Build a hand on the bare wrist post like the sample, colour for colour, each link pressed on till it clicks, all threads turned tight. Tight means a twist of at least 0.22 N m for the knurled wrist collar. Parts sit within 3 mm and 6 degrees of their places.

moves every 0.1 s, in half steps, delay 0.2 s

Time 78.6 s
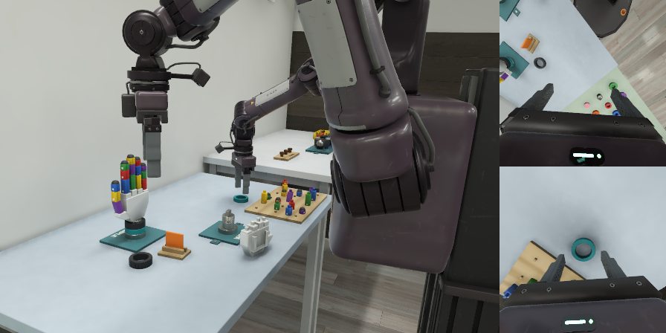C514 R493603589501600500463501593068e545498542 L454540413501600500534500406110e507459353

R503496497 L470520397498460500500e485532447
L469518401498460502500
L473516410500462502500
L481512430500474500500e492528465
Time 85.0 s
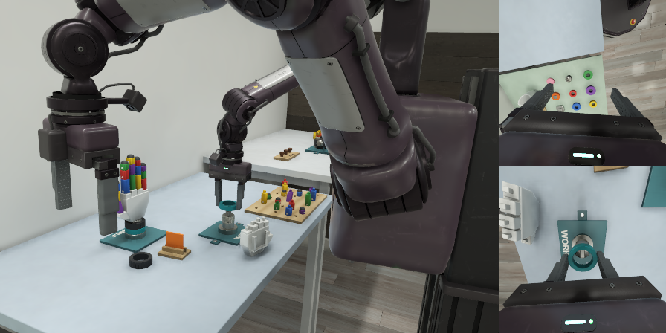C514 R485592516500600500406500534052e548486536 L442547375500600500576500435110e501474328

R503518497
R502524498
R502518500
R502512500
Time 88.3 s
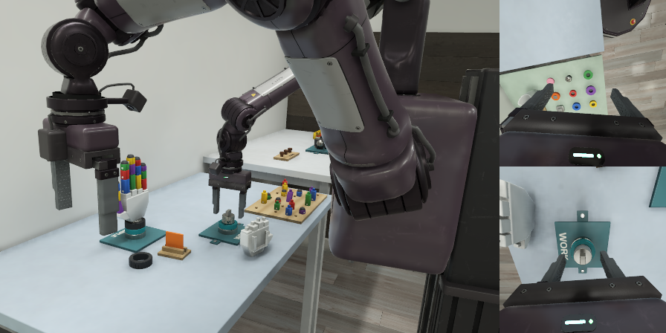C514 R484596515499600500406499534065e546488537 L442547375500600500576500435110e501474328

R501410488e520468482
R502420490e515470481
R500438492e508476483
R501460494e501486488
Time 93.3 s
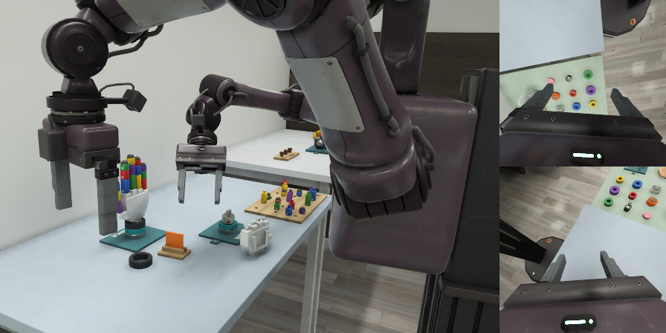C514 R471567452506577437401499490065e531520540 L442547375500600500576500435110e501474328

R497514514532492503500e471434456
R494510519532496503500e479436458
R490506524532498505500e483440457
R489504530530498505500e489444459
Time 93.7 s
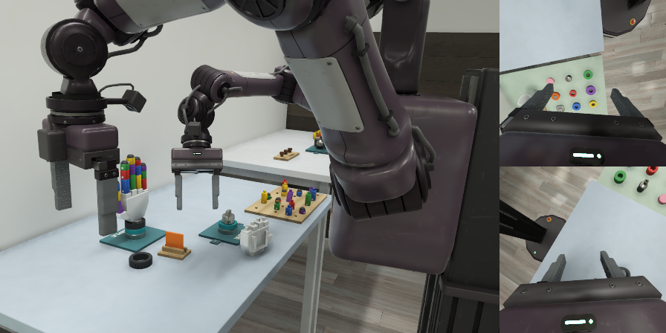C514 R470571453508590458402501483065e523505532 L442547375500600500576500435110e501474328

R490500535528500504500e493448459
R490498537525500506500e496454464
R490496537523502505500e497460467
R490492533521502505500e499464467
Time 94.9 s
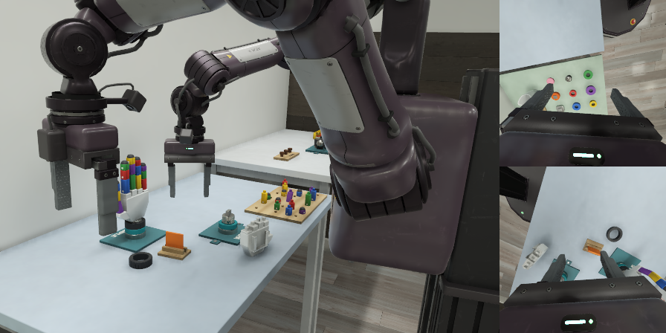C514 R463569470500600500401500485065e522481513 L442547375500600500576500435110e501474328

hold
R490514500500500500503
R474534498500498500500
R456556494500494500500
R443570491500494500500
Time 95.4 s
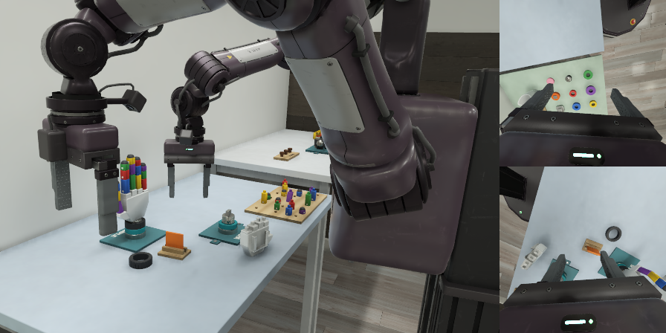C514 R462571470500600500401500485065e521481513 L442547375500600500576500435110e501474328

R436578492500494500500
R436578492500492500500
R438576492
R442570493500496502500
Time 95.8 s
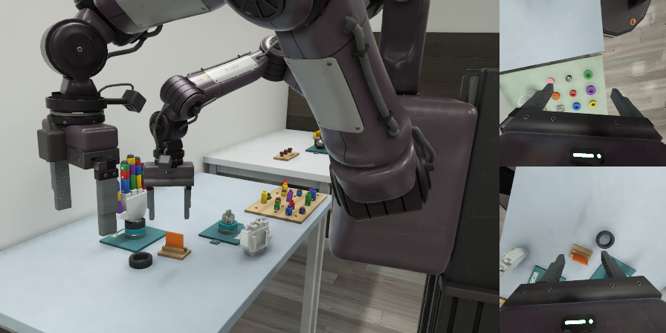C514 R450585468501600500402501481068e511490505 L442547375500600500576500435110e501474328

R456554496502496502500
R472536498
R488516499
R498504502
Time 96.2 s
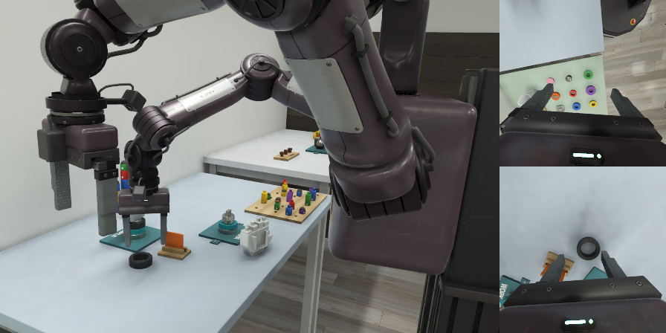C514 R437601466501600501403501477068e501501495 L442547375500600500576500435110e501474328

hold
hold
R502512500498500500500
R502526498
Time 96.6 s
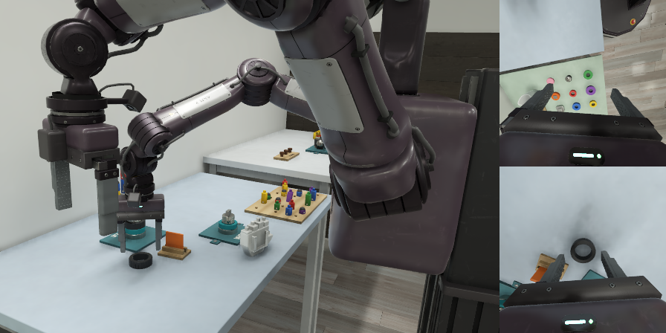C514 R435603466500600501403501477068e500503493 L442547375500600500576500435110e501474328

R502532500
R502530500500500502460
R504522501500500502460
R503512503500500500460
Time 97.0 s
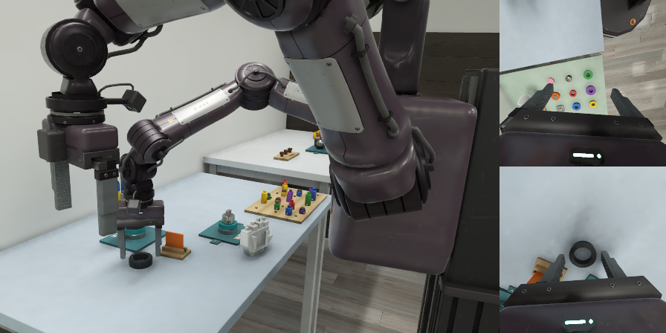C514 R435608466501600500403501477068e499506493 L442547375500600500576500435110e501474328

R504504501500500500500 L504498501
R504500501500500500460
R502500500500500500490
R502500500500500500490
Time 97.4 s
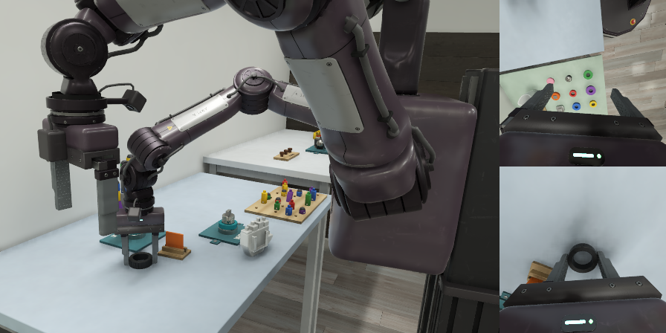C514 R435611466500600500403500477053e499508493 L442547375500600500576500435110e501474328

R504500501500500502490
hold
R503500503500500500500
hold
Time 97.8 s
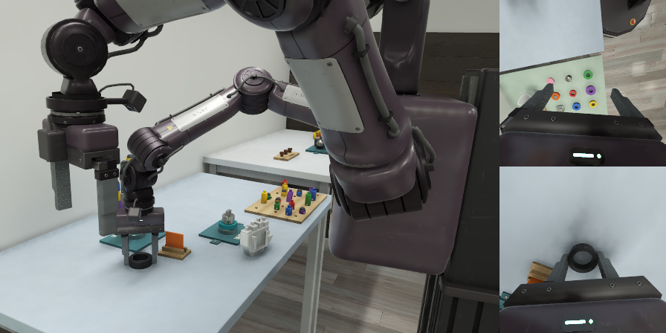C514 R435611466500600500403500477052e499508493 L442547374500600500576500435110e501474328

hold
hold
R502480500
R504456501500502500500
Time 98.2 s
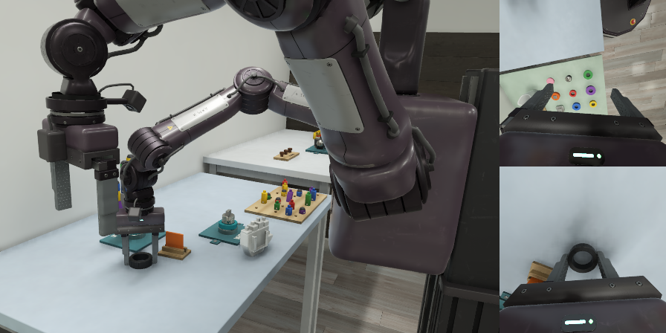C514 R435611466500600500403500477052e499508493 L442547374500600500576500435110e501474328

R505428503500510500500
R507408506500516500500
R512400511500520500500
R517400516500524500500
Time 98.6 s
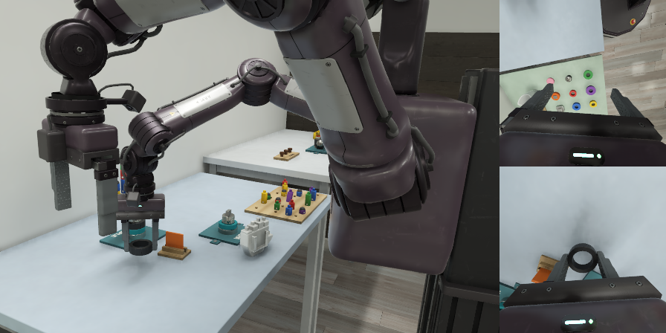C514 R436600466500600500402500482052e500503494 L442547375500600500576500435110e501474328

R525404524500524500500
R534410532500524500500
R547424546498524500500
R559442557498524498500
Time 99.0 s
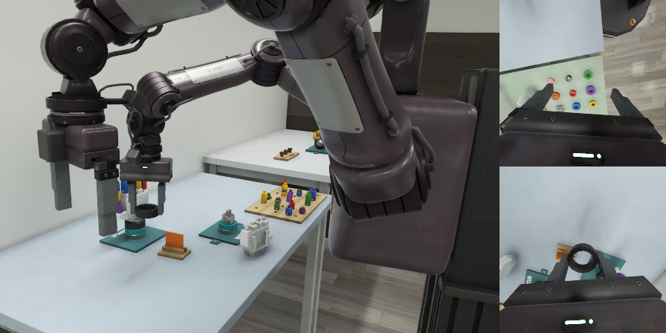C514 R439579470499600500400499499052e507491499 L442547374500600500576500435110e501474328

R567466565500522498500
R570488569500522500500
R572510572500524500500
R572524570500524498500
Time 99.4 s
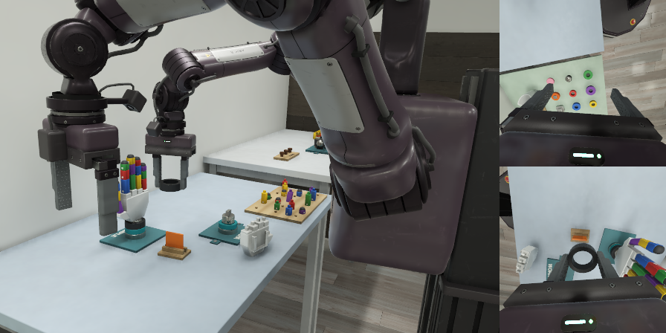C514 R452568483500600500401500517052e518484512 L442547375500600500576500435110e501474328

R569536567500524498500
R565542564500524500500e553522555
R564550562500522500500
R562552559500522500500
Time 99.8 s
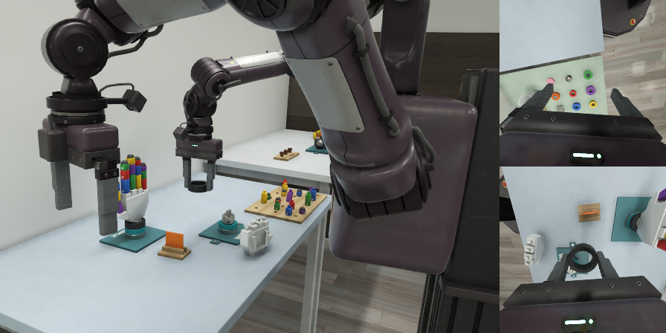C514 R467574498500600500406500535052e531487528 L442547375500600500576500435110e501474328

R559556557500518500500
R554554551500512500500
R541542538
R527528525502502500500
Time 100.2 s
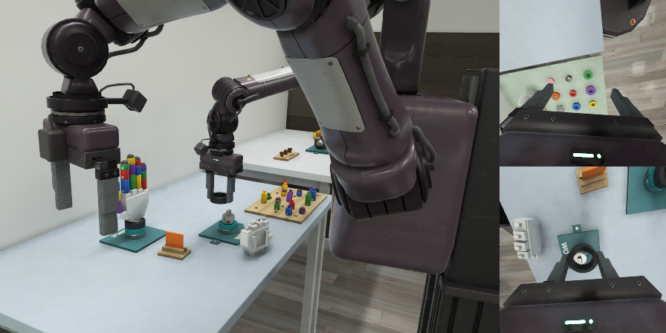C514 R480586511500600499412500548052e544494540 L442547375500600500576500435110e501474328

R514512511
R504502501
hold
hold
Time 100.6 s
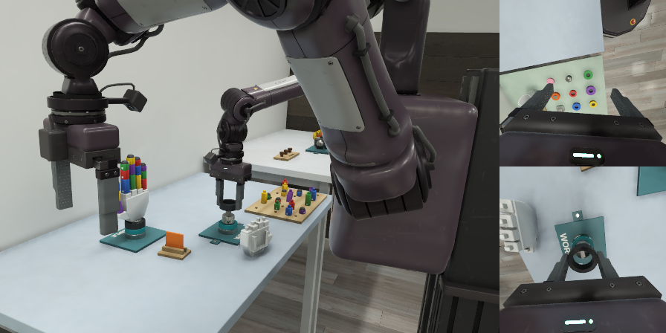C514 R485592516500600500413500550052e550499544 L442547375500600500576500435110e501474328

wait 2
R504504501
R504512501
R504520501
R502522500
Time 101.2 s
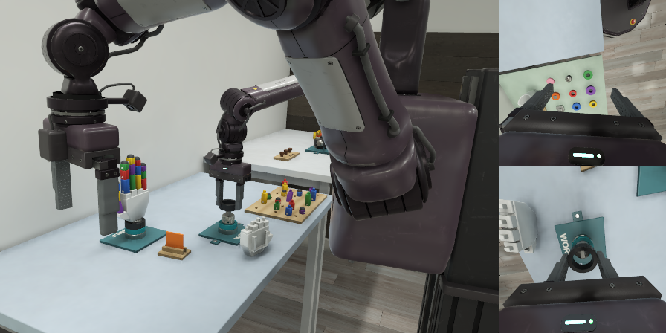C514 R485592516500600500413500550052e550499544 L442547375500600500576500435110e501474328

R502518500
R502512498
R502510498e490512500
R502508500e491514502
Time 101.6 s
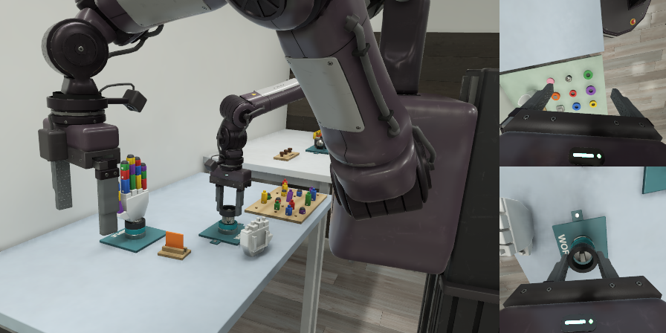C514 R485597516500600500413500550052e549501544 L442547375500600500576500435110e501474328

Re494510501
R504500501
hold
R504498501500500498500
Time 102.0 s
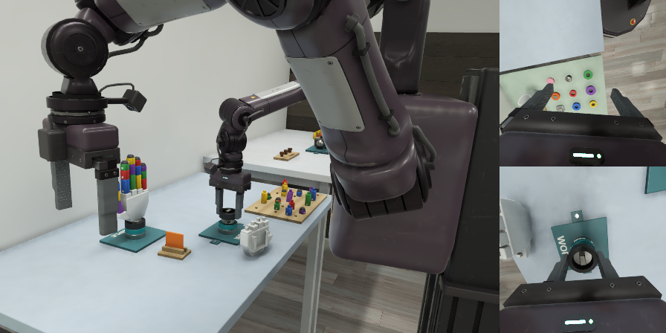C514 R485599516500600500413500550052e548503545 L442547375500600500576500435110e501474328

hold
hold
R504506501500500500506
R504512501
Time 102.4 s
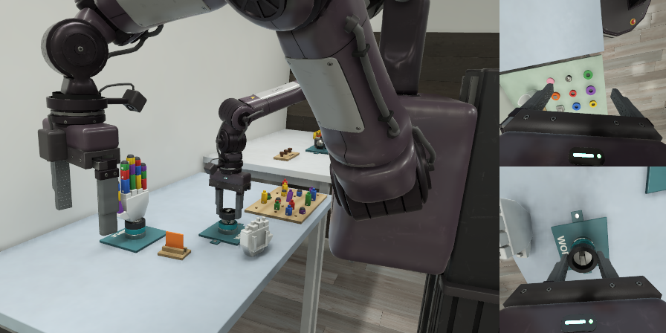C514 R485599516500600500413500550052e548503545 L442547375500600500576500435110e501474328

R504514501
R504510501500504500500
R504506501500522500500
R505504503500546500500
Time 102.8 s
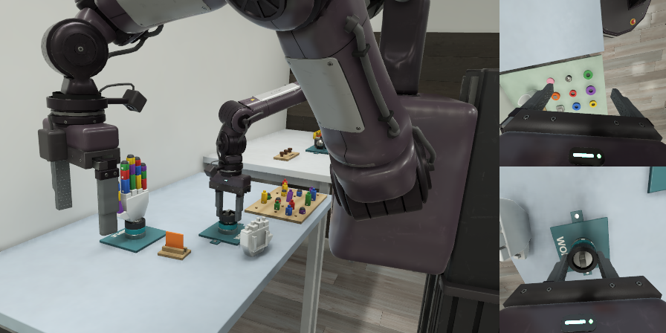C514 R485601516500600499413500550052e548504545 L442547375500600500576500435110e501474328

R505504503500574498500
R505504503500596498500
R503504503500604498500e494508501
R503504503500606498500
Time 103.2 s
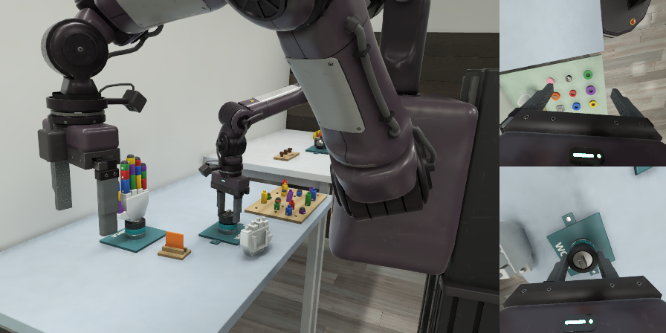C514 R485601515500600499434500575052e548506545 L442547374500600500576500435110e501474328

R503504503500606498500
R503504503500606498500
R503504503500608498500e498506502
R505504505500608498500
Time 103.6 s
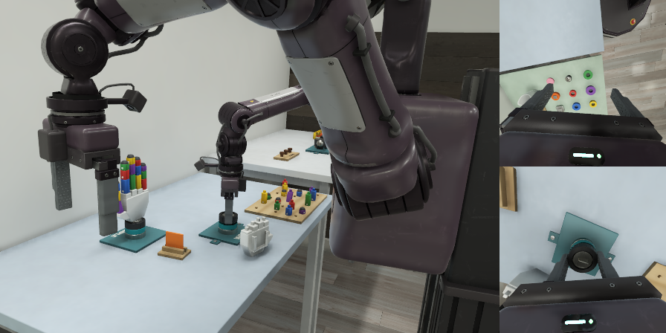C514 R485601515500600500507501600052e548508546 L442547374500600500576500435110e501474328

R505504505500606498500
R505504505500606500500
R505504505500606500500e496506499
R505504505500608498500
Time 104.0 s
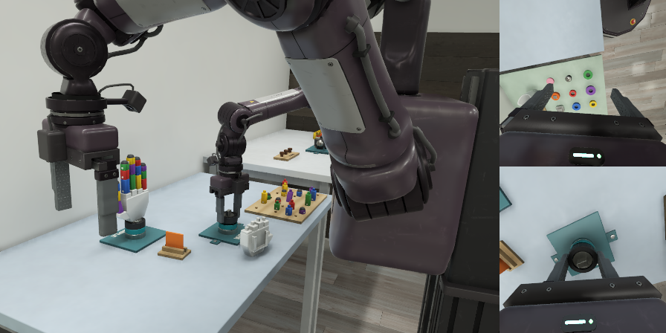C514 R485601515500600500576500565052e548510547 L442547374500600500576500435110e501474328

R505504505500608498500
R505504505500608498500e496498499
R505504505500606498500e495490497
R507504506500606498500
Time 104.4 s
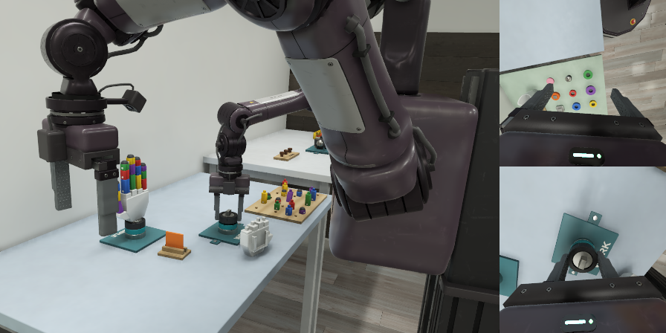C514 R485601515500600500600500491052e548512547 L442547374500600500576500435110e501474328

R507504506500606498500
R507504506500606498500e498506502
R507504506500606498500e493492496
R507502504498604498500e495490497
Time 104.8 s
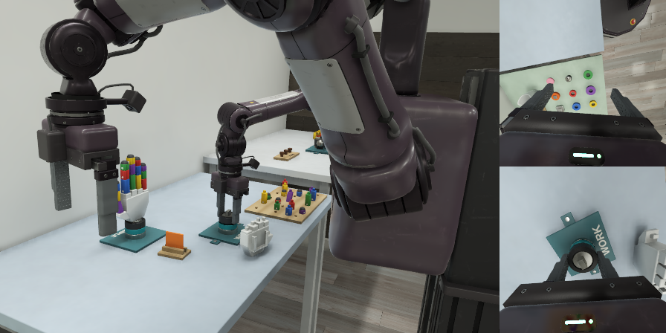C514 R484601515499600500563500422052e548512547 L442547374500600500576500435110e501474328

R507502504500586498500e496498499
R507502504500562498500e496502499
R507502504500534498500
hold
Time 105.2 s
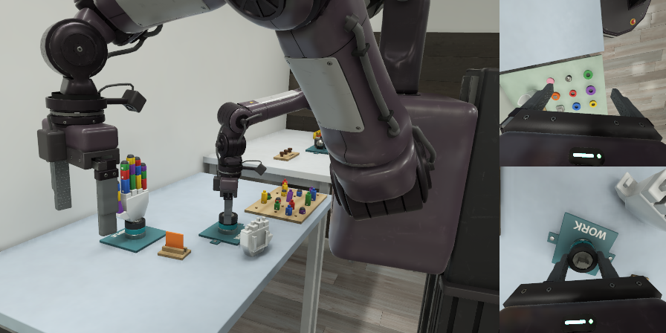C514 R484601515499600500495500400052e548511547 L442547375500600500576500435110e501474328

hold
hold
R502500500500500500500
hold
hold
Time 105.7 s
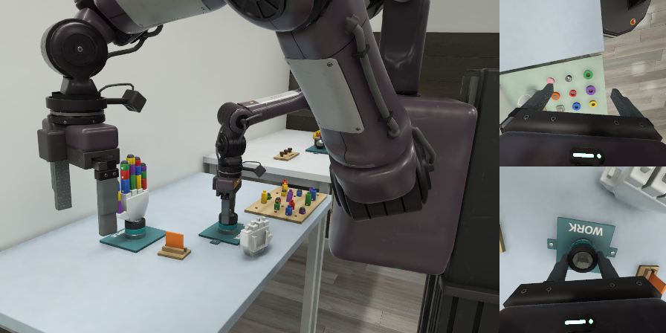C514 R484601515499600500480500402052e548511547 L442547375500600500576500435110e501474328

hold
R502498500
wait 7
R502498500500500500511
hold
hold
hold
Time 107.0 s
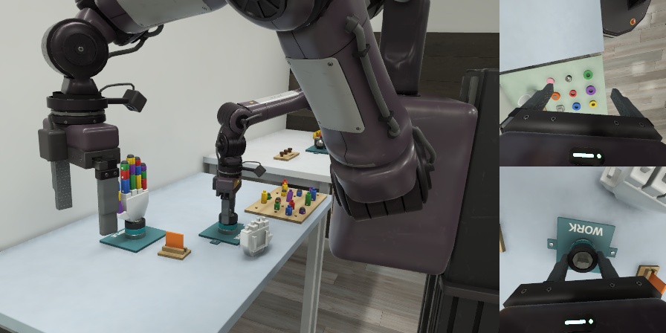C514 R484601515500600500480500402052e548511547 L442547375500600500576500435110e501474328

hold
hold
R502500498500498500500
R504502499500480500500
R506502501500458500500
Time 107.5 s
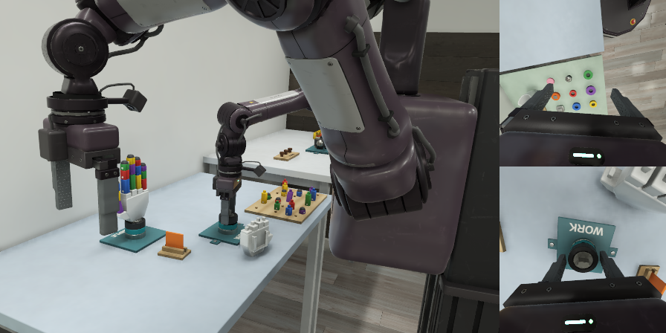C514 R484601516500600500480500402063e548511547 L442547375500600500576500435110e501474328

R506500501500432500500
R504498501500408500500e497492497
R502498498500398500500
R500498498500396500500e491488494
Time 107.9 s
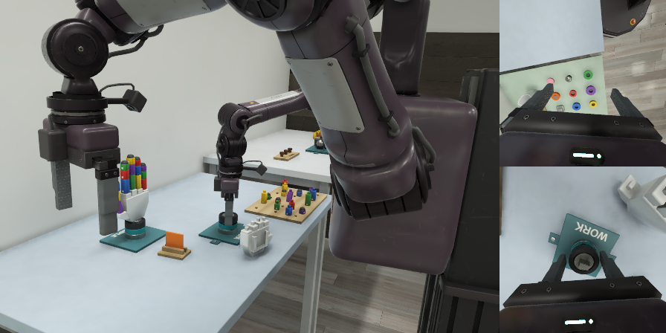C514 R485602516500600500511500401063e549511547 L442547375500600500576500435110e501474328

R500498500500396500500
R502498500500398500500
R502498498500398500500e491486494
R502498498500396500500
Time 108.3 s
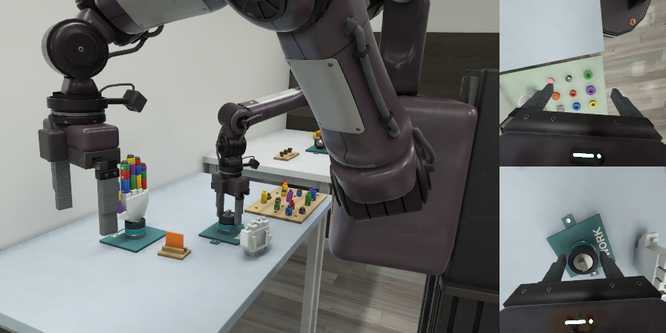C514 R485602516500600500578500438063e548509546 L442547375500600500576500435110e501474328

R502498500500396502500
R502498500500398502500e497488495
R502498498500398500500
R502498498500396500500
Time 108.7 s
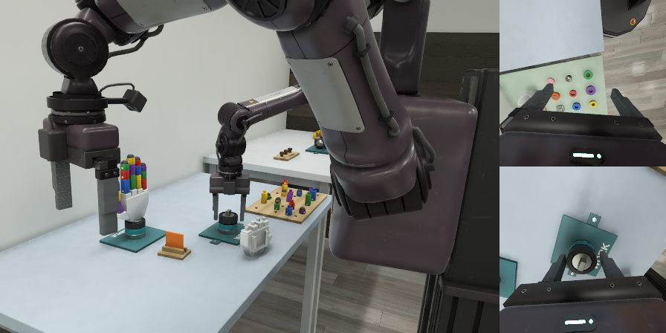C514 R485601516500600499599500511063e548507546 L442547375500600500576500435110e501474328

R502500498500396502500
R502498500500396502500
R502498500500396500500
R502498500500398500500
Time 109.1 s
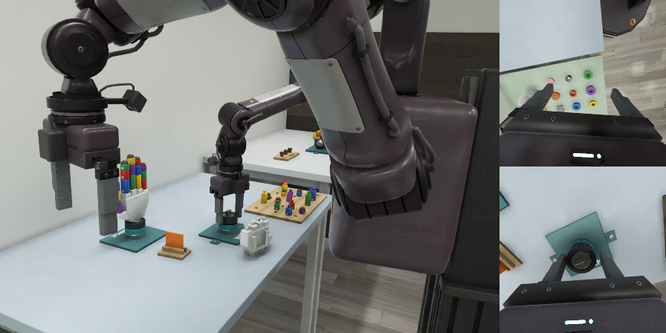C514 R485601516500600499562500578063e548505545 L442547375500600500576500435110e501474328

R500498500500398502500
R500498498500396502500e496510501
R502498498500396500500
R504498501500398500500
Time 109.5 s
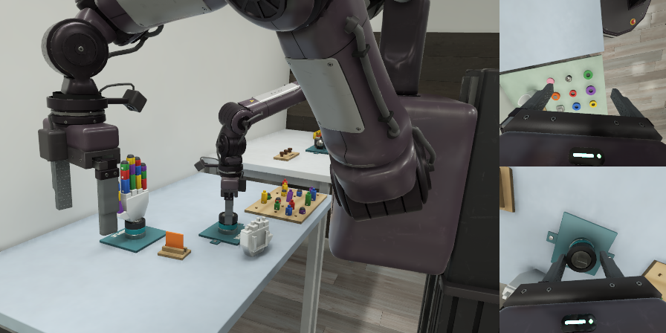C514 R485601516500600499489501599063e547503544 L442547375500600500576500435110e501474328

R502498500500398502500
R502498498500398500500e498506502
R502498498500416500500
R502500500500440500500
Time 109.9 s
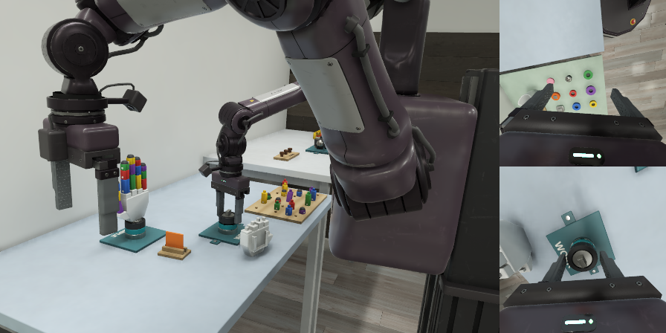C514 R485601516500600499422500562063e548504545 L442547375500600500576500435110e501474328

R500498500500466500500
hold
hold
R502498498500500502496
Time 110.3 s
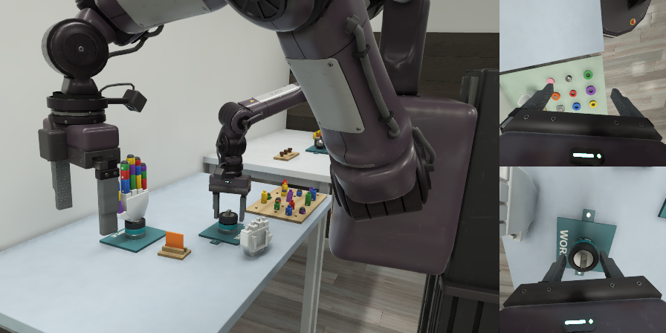C514 R485601516501600500402501519063e547504545 L442547375500600500576500435110e501474328

hold
hold
R502500500500500500496
hold
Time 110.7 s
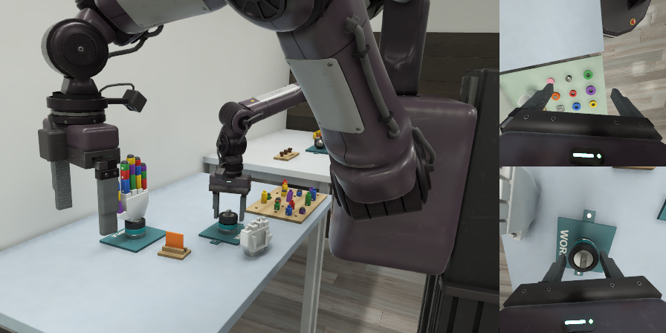C514 R485601516500600499402500518059e548504545 L442547375500600500576500435110e501474328

R502498498500500500496
R502498498
R504498499500500498496
hold
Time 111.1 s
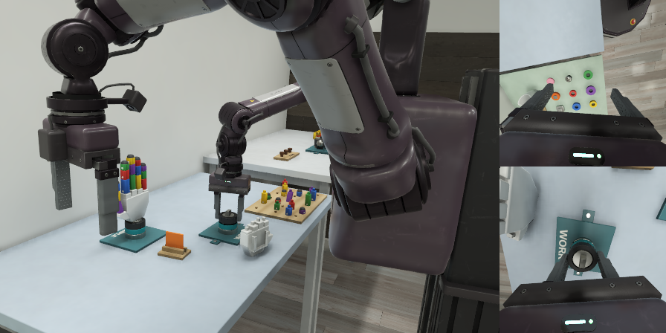C514 R485601516500600499402500518053e548504545 L442547375500600500576500435110e501474328

R504498499500500500496
R504498499500504500500
R504498499500520500500
R504498499500542500500
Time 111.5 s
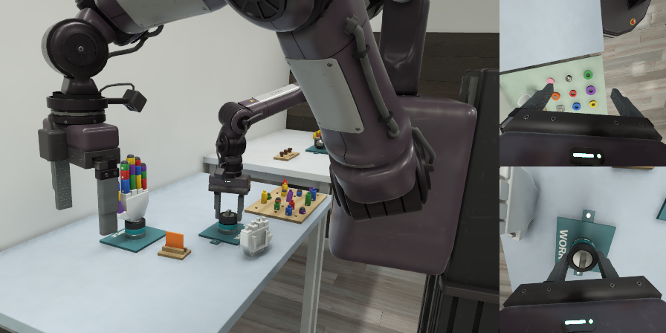C514 R485601516500600500402500518052e548504545 L442547375500600500576500435110e501474328

R504498499500570498500
R504498499500592498500e494506501
R502498498500602500500
R502498500500604500500
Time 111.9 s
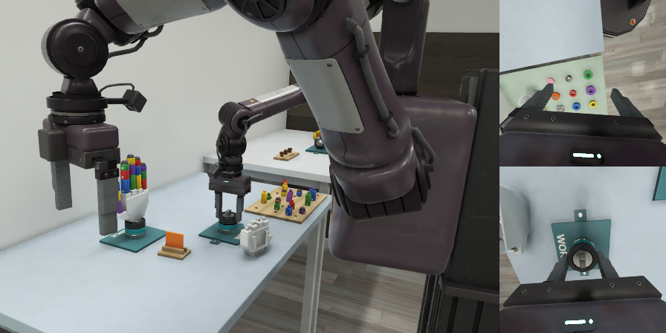C514 R485601516500600500412500548052e548506545 L442547375500600500576500435110e501474328

R502498500500604500500
R502498500500604498500e496506501
R502498502500606500500
R502498502500606500500
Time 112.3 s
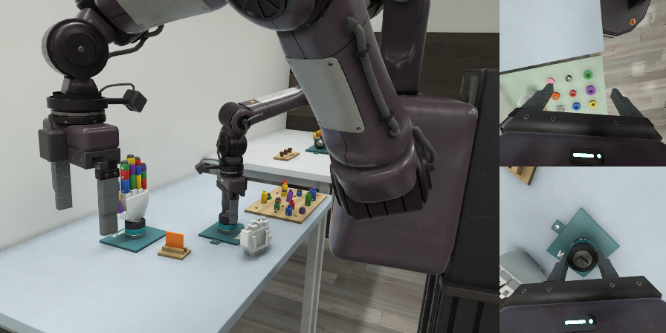C514 R485601516500600500471500596052e548508546 L442547375500600500576500435110e501474328

R501498504500604500500e496504499
R501498504500604500500
R501498504500604500500
R501498506500604500500
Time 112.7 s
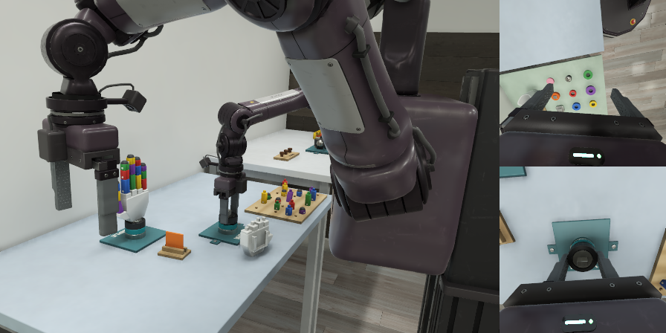C514 R485601515500600500548500588052e548510546 L442547374500600500576500435110e501474328

R503498507500604500500e500506502
R503498507500606500500e497492497
R505498507502606500500e498488498
R505498507502606498500
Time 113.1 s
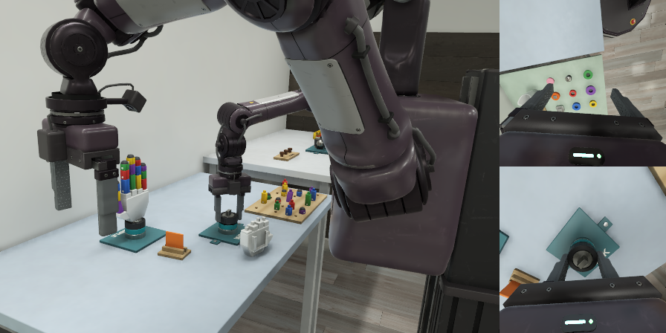C514 R485601515500600499596500528052e548512547 L442547374500600500576500435110e501474328

R506498508502604498500
R506498508502604498500e498508502
R506498508500604498500e495494497
R509498506500604498500e493486494
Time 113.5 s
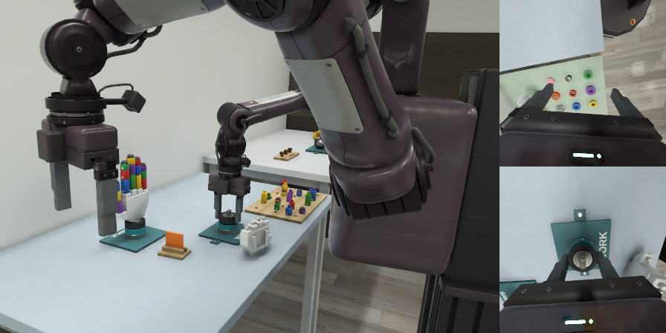C514 R484601515499600499587500450052e548512547 L442548374500600500576500435110e501474328

R509498506500604498500e495494497
R509498504501602496500e492502498
R509498504500586498500
R509498504498562498500
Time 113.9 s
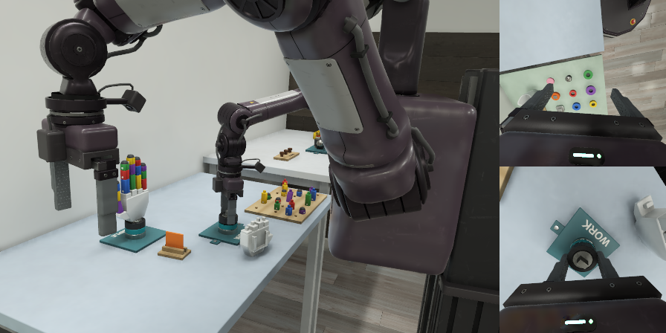C514 R484601515499600500526500403052e549511547 L442547375500600500576500435110e501474328

R510498502498534498500
hold
R510498502
hold
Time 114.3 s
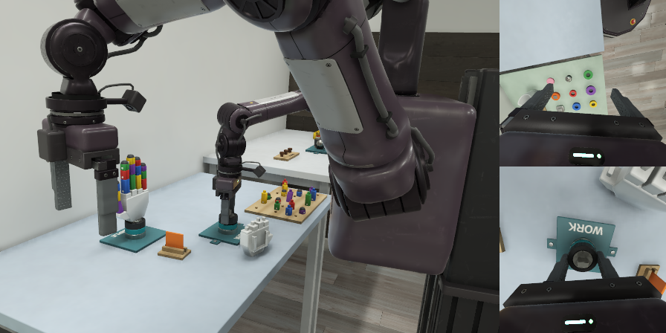C514 R484601515499600500478500402052e549512547 L442547375500600500576500435110e502474328

R502498500500500500500
hold
R504498501500500500506
hold
R502498500
